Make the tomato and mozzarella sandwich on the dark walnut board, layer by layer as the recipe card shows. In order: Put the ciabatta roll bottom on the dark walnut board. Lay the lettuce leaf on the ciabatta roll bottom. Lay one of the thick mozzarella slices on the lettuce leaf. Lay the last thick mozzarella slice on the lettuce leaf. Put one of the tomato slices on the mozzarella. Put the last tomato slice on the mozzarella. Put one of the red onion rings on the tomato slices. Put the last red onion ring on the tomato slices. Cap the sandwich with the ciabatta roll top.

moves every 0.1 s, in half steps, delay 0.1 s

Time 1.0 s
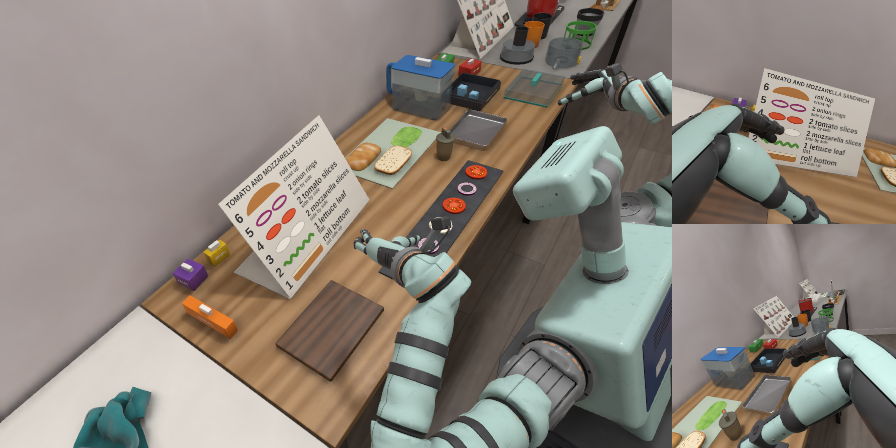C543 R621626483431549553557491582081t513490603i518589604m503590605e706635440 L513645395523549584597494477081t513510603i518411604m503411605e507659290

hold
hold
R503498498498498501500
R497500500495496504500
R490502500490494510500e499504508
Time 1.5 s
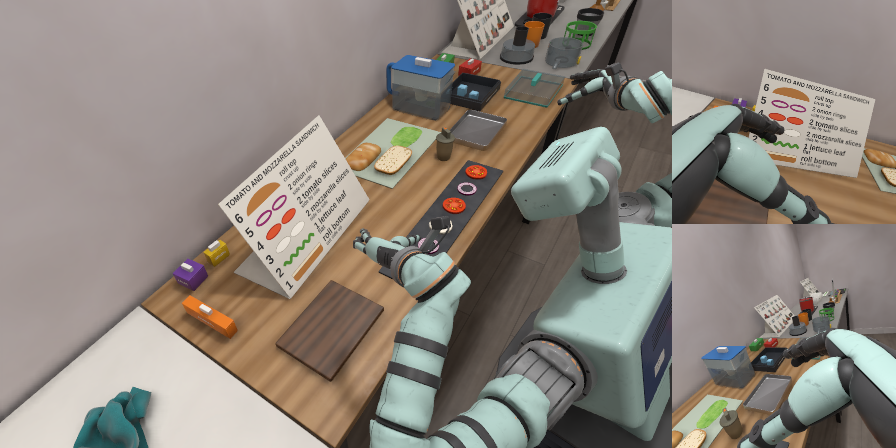C543 R620626483430549552556492583081t513490603i518589604m503590605e706636441 L513644395523549584597494477081t513510603i518411604m503411605e507659290

R484506499482490516500e499504508
R478510497474486522500e500508517
R471510494466480528500e499510526
R463508490458478534500e497512530
R456502485450476543500e495512534
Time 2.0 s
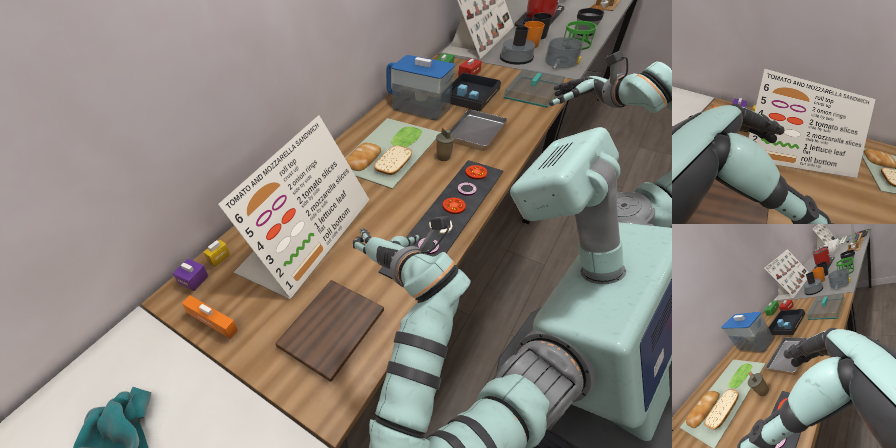C543 R613629482415544530543523587081t513490603i518589604m503590605e706638444 L513644395523549584597494477081t513510603i518411604m503411605e507659290

R452494479442474549500e496516538 L502496499
R450480473431472554500e493516540
R450466473420474560500e489518546
R453448478411476564500e486520548
R459430486399476566500e483520550
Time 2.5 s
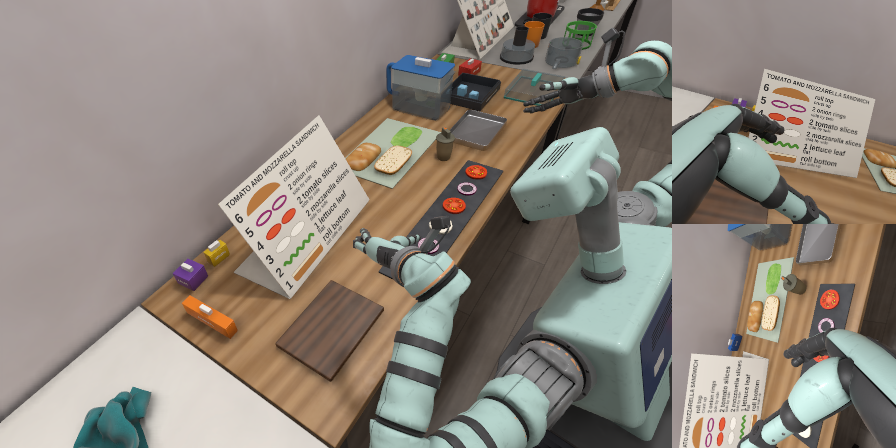C543 R598623474400501492497583555081t513490603i518589604m503590605e704642454 L513644395523549584597494477081t513510603i518411604m503411605e507659290

R466414501388478567500e480520553
R475404524379482566500e476518551
R484402549371484562500
R489408578362486559500
R488424607355488554500
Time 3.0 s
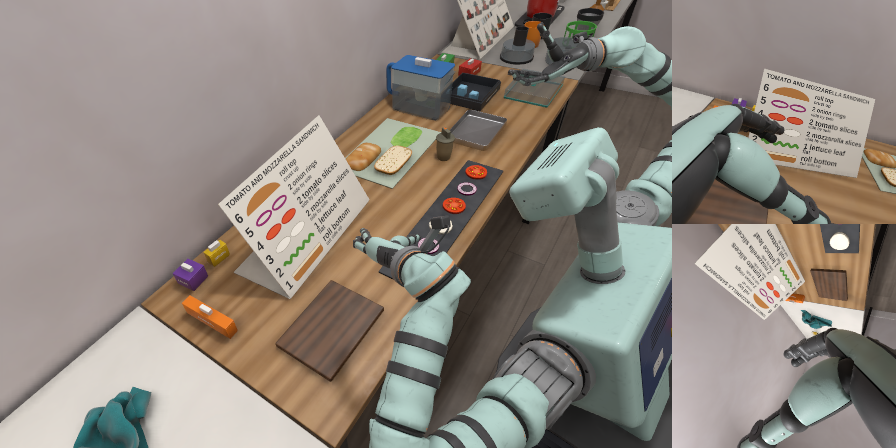C543 R591597482419442514444567451081t513490603i518589604m503590605e698646468 L513644395523549584597494477081t513510603i518411604m503411605e507659291

R487448630353488548500
R481480644351490542500
R472512649351492534500
R465542644354496529500
R460568630358498524500
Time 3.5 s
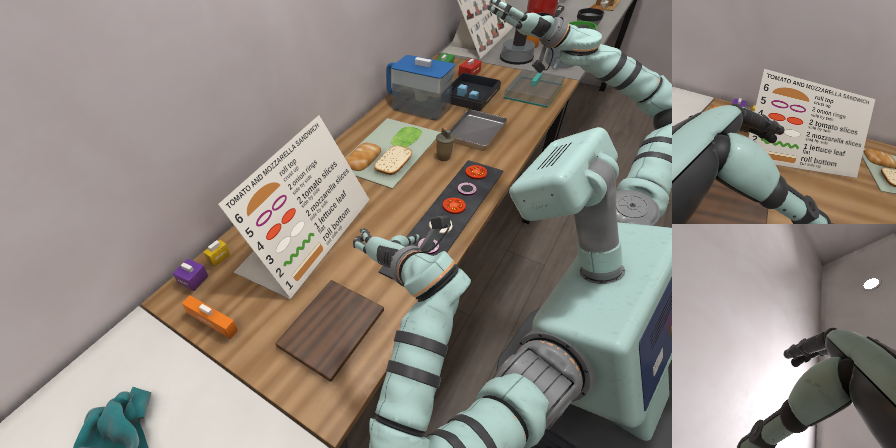C543 R585594521433483572446444437081t513490603i518589604m503590605e688648480 L513644395523549584597494477081t513510603i518411604m503411605e507659291

R456588608363500518500e450496530
R455602584370504513500e452488526
R458606557379506508500e454488522
R461608534388508504500e454490519
R464602515397510500500e455488516
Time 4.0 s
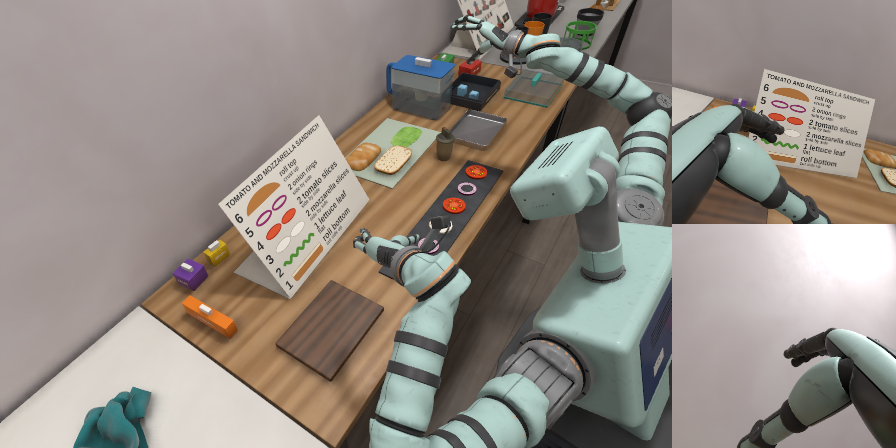C543 R572624545432556546457418536081t513490603i518589604m503590605e676647487 L513644395523549584597494477081t513510603i518411604m503411605e507659290

R470594500406512495500e460488513
R476580488418510494500e463486510
R480566480430510493500e468488507
R486552478440510493500e468488507
R490540477452508493500e474490505
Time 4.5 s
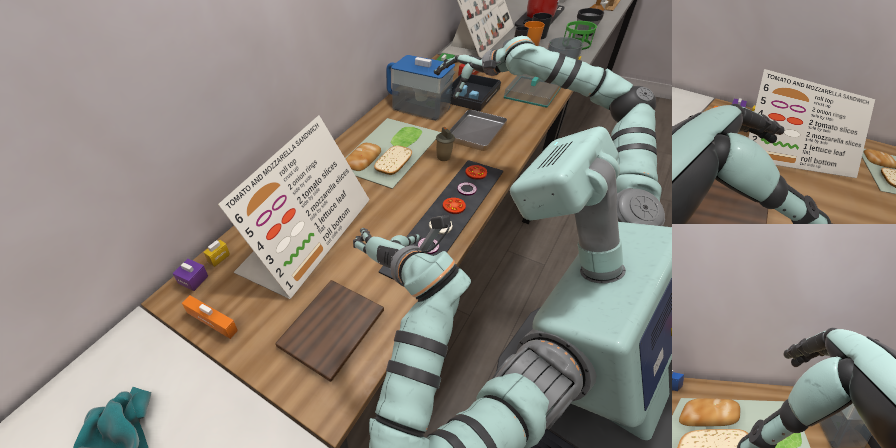C543 R565648542437577497461472588081t513490603i518589604m503590605e666644490 L513644395523549584597494477081t513510603i518411604m503411605e507659290

R493528480462506493500
R496520485472506493500
R498510487482504496500
R501502492
hold
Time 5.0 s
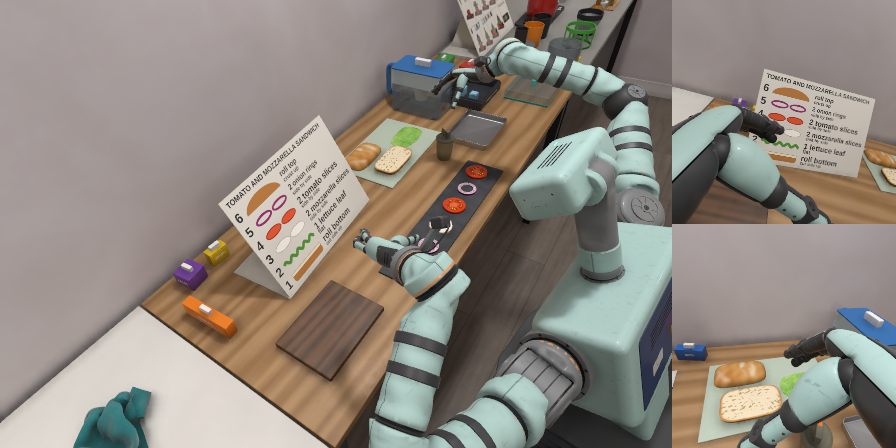C543 R563655537440577478465500594081t513490603i518589604m503590605e662642491 L513644395523549584597494477081t513510603i518411604m503411605e507659290

R502498499500500500500
hold
hold
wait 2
R505492496
hold
